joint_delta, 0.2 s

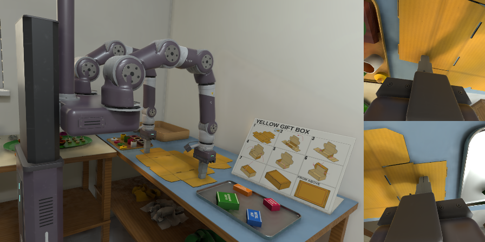R joints 2 62 19 88 2 12 -1, 443 -198 15, -1 1 -100, -5 -100 0, 0. L joints 1 55 29 93 -2 3 -2, 400 197 15, 1 0 -100, -4 -100 0, 0. Torso joints 767. Base. Camera -280 -881 435, 64 75 -18, 77 -63 9

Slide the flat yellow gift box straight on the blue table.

R498447530567504448503505 L507435554528449483534500 T499 B500500500
